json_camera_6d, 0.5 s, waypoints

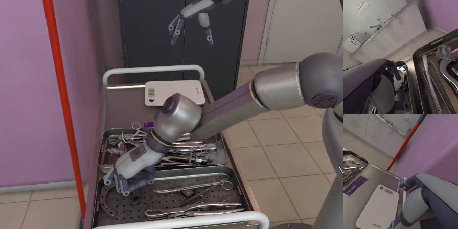R 68 -247 1020, 0 81 59, -99 -7 9, 106, tips 16 -12 136, 28 115 137, 6 116 138, -18 116 134. L -100 193 782, -2 84 55, 92 -20 33, 10, tips 17 -29 113, 25 -74 114, 5 -37 98, -11 -31 88. Camera 1416, 0 -81 -59
{"right": {"position": [0.068, -0.247, 1.020], "rotation": [-0.109, 0.585, -0.803, -0.994, -0.067, 0.086], "gripper": 0.106, "thumb": [0.016, -0.012, 0.136], "index": [0.028, 0.115, 0.137], "middle": [0.006, 0.116, 0.138], "ring": [-0.018, 0.116, 0.134]}, "left": {"position": [-0.100, 0.193, 0.782], "rotation": [-0.386, -0.511, 0.768, 0.922, -0.195, 0.333], "gripper": 0.010, "thumb": [0.017, -0.029, 0.113], "index": [0.025, -0.074, 0.114], "middle": [0.005, -0.037, 0.098], "ring": [-0.011, -0.031, 0.088]}}

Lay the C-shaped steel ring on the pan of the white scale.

{"right": {"position": [0.068, -0.247, 1.020], "rotation": [-0.109, 0.586, -0.803, -0.994, -0.067, 0.086], "gripper": 0.106, "thumb": [0.016, -0.012, 0.136], "index": [0.028, 0.115, 0.137], "middle": [0.006, 0.116, 0.138], "ring": [-0.018, 0.116, 0.134]}, "left": {"position": [-0.100, 0.199, 0.786], "rotation": [-0.386, -0.507, 0.771, 0.922, -0.186, 0.340], "gripper": 0.011, "thumb": [0.017, -0.028, 0.112], "index": [0.025, -0.074, 0.115], "middle": [0.005, -0.037, 0.099], "ring": [-0.011, -0.031, 0.088]}}
